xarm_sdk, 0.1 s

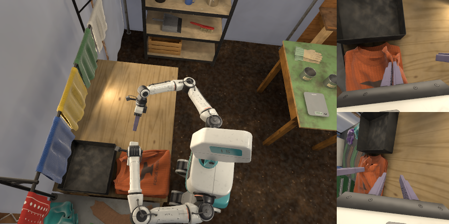R 524 -188 935, 9 59 -80, 11 -81 -58, 49. L 495 10 940, 19 -15 -97, 13 -98 17, 4. Base. Camera 267 355 2304, 4 -45 -89, -98 -20 6
right.set_servo_cartesian([523.7, -187.7, 934.6, -144.3, -8.1, 2.0])
right.set_gripper_position(323)
left.set_servo_cartesian([494.7, 10.2, 939.9, 169.9, -9.8, 9.6])
left.set_gripper_position(28)
base.move(0.0, 0.0, 0.0)

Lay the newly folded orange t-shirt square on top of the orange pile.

right.set_servo_cartesian([523.7, -187.5, 934.8, -144.3, -8.1, 2.0])
left.set_servo_cartesian([489.1, 18.8, 951.8, 167.8, -9.5, 9.9])
left.set_gripper_position(6)
base.move(0.0, 0.1, 0.0)
